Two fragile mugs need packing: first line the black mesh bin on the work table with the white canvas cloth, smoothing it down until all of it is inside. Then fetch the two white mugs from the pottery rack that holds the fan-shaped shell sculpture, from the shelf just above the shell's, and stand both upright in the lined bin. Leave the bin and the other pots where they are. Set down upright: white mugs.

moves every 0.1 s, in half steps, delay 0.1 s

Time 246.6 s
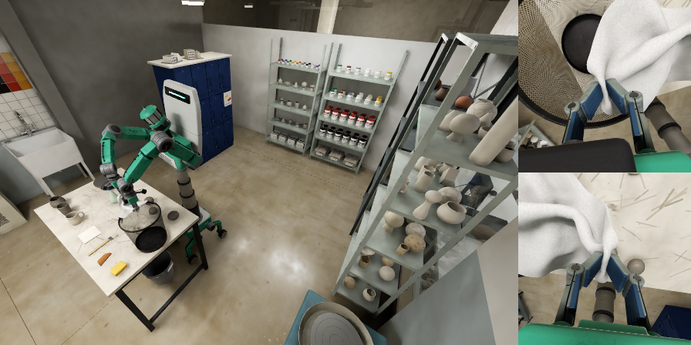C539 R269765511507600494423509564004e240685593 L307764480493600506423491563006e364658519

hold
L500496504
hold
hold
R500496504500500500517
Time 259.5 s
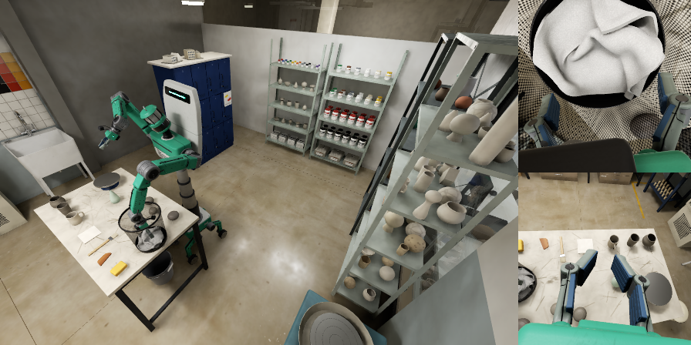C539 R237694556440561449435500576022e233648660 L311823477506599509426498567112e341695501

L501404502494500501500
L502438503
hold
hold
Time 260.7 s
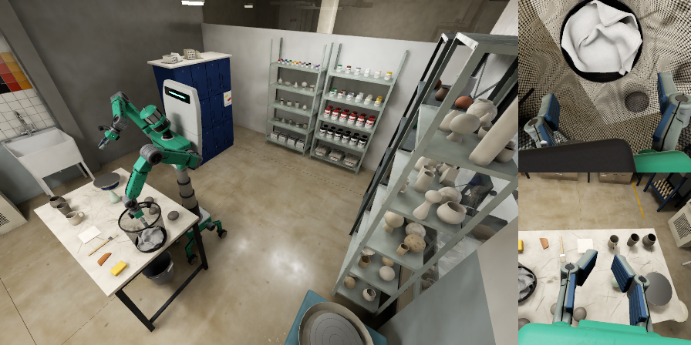C539 R236694556440562449435500576026e233648660 L310793477505600505426500567107e349673510

R501498502500500500540 L501388502
R501498502500500500526 L501390497500500500500
L503392494498500501500
L507394492492500507500
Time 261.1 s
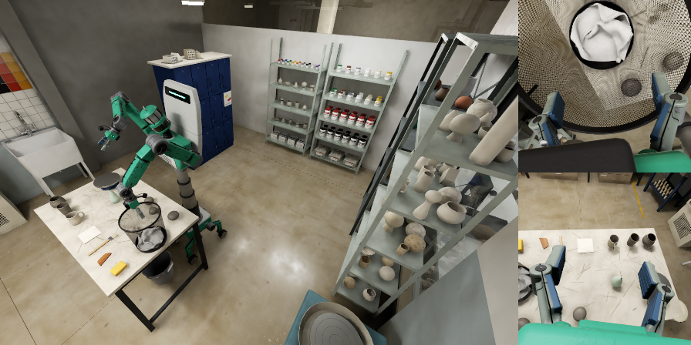C539 R236694556440562449435500576092e233648660 L311769477504600505426500567103e358661519

R502496503 L509396488481500515500
L512400484475498521500e564454545
L514400481472498524500
L514400476472498524500
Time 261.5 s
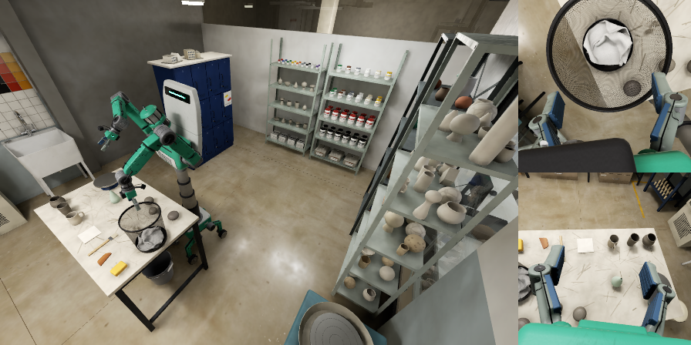C539 R236694556440562449435500576092e233648660 L312748474495600493426501567103e369650528

L515402473472498524500
L512414477475498521500
L510434485481500515500
L506450490485500510500e534496508
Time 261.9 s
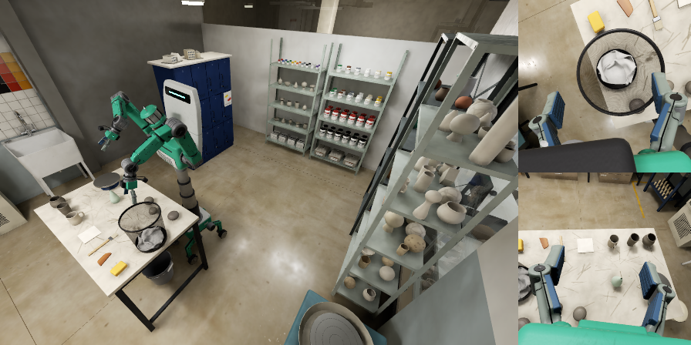C539 R237694556440562449435500576092e233648660 L315728469478594474425501566103e383644539

L505458493489500509500e568514469
R502498499 L505456493488500511500e613542424
R527496483e495504466 L511436483482498517500e636570404
R552496462e494510432 L517412472474498523500e628582413
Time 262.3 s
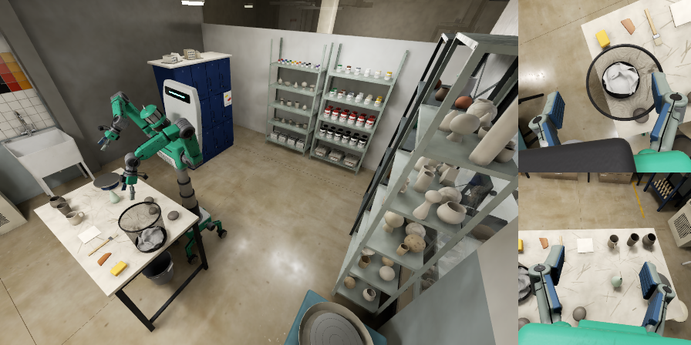C539 R236694556441562449435500576092e233648660 L316719467471589465425501566103e398646534

R564498451e503512418 L519400469471498525500e601578435
R563498449e522504424 L518398471471498525500e573566455
R561498453e538496433 L514396476471498525500e553554468
R556498460498500501500e545496441 L513400482471498523500e538542477
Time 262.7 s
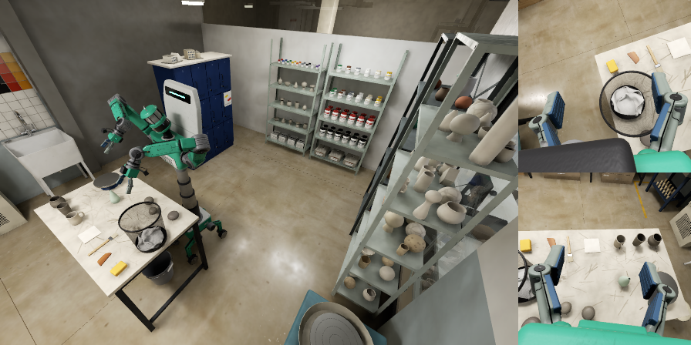C539 R248694546440562449435500576092e235649645 L319700460457574449424500564103e422662519

R536498478 L507434492481498515500e520524487
R511498496 L498472501e503508494
hold
hold
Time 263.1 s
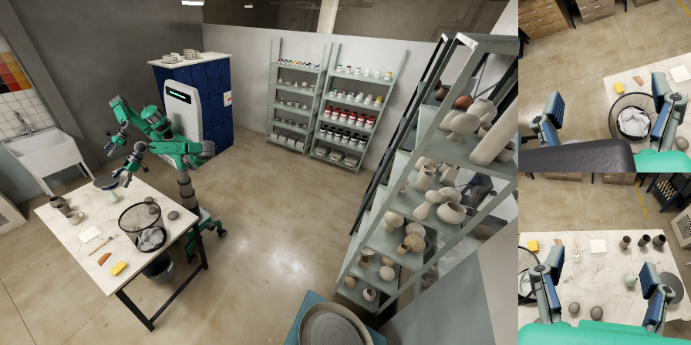C539 R257694539440561449435500576092e241648638 L322686457450561439423499563103e427668517

hold
hold
hold
R502496503 L502498503
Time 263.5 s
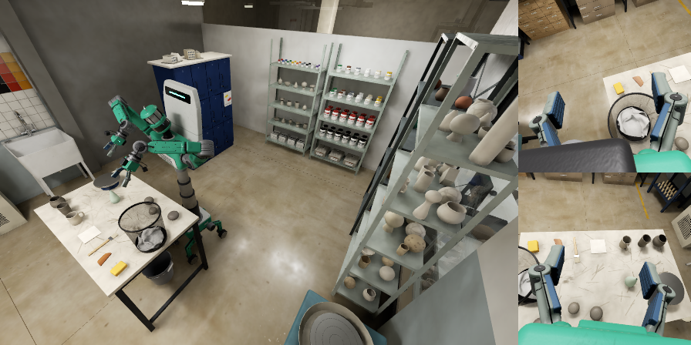C539 R256694540440561449435500576092e241648638 L321686457450562439423500563103e427668517

L500498504
hold
hold
B498500501
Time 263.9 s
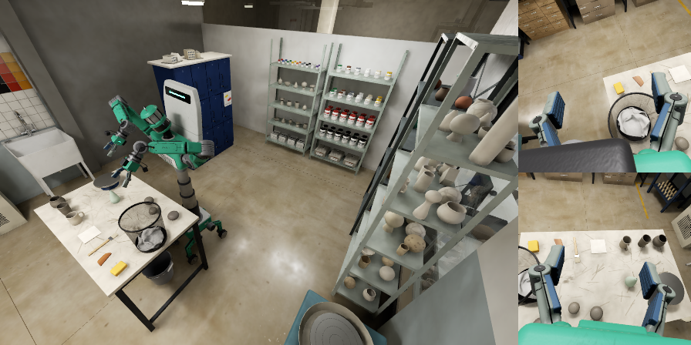C539 R256694540440561449435500576092e241648638 L321686457450562439423500563103e427668517

B489500505
B477500511
B464500517
B454500522
